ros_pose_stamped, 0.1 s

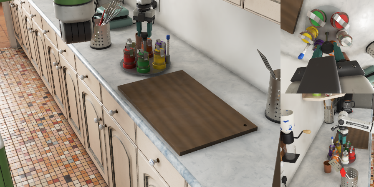R 760 333 1065, 0 0 -100, -70 71 0, 40. Base. Camera -71 -1427 1824, 36 79 -49, 90 -43 -3
pose: {position: {x: 0.7597, y: 0.3329, z: 1.0653}, orientation: {x: 0.381, y: -0.925, z: 0.000, w: 0.000}}
gripper: {position: 0.0404}
base: {forward: 0.0000, left: 0.0000, turn_left: 0.000}

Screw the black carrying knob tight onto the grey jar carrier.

pose: {position: {x: 0.7596, y: 0.3322, z: 1.0651}, orientation: {x: 0.382, y: -0.924, z: 0.000, w: 0.000}}
gripper: {position: 0.0514}
base: {forward: 0.0001, left: 0.0001, turn_left: 0.000}
